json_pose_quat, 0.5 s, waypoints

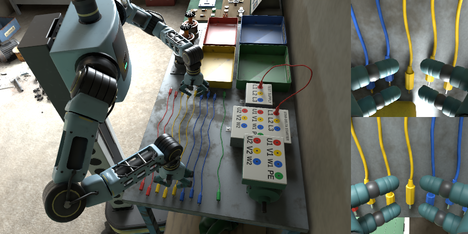R 234 -296 25, 0 0 -100, 97 -25 0, 20, tips 19 -18 109, 19 18 109, -19 18 109, -19 -18 109. L 358 143 26, 0 0 -100, -96 26 0, 21, tips 19 18 109, 19 -18 109, -19 -18 109, -19 18 109. Base. Camera 284 -753 894, -2 66 -75, 99 -7 -9
{"right": {"position": [0.234, -0.296, 0.025], "rotation": [0.003, -0.792, -0.611, 0.000], "gripper": 0.020, "thumb": [0.019, -0.018, 0.109], "index": [0.019, 0.018, 0.109], "middle": [-0.019, 0.018, 0.109], "ring": [-0.019, -0.018, 0.109]}, "left": {"position": [0.358, 0.143, 0.026], "rotation": [0.001, -0.607, 0.795, 0.002], "gripper": 0.021, "thumb": [0.019, 0.018, 0.109], "index": [0.019, -0.018, 0.109], "middle": [-0.019, -0.018, 0.109], "ring": [-0.019, 0.018, 0.109]}, "base": [0.000, 0.000, 0.000]}

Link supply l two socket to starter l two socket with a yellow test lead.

{"right": {"position": [0.234, -0.294, 0.025], "thumb": [0.019, -0.019, 0.109]}, "left": {"position": [0.358, 0.144, 0.022], "gripper": 0.020, "thumb": [0.019, 0.019, 0.109], "index": [0.019, -0.019, 0.109]}}
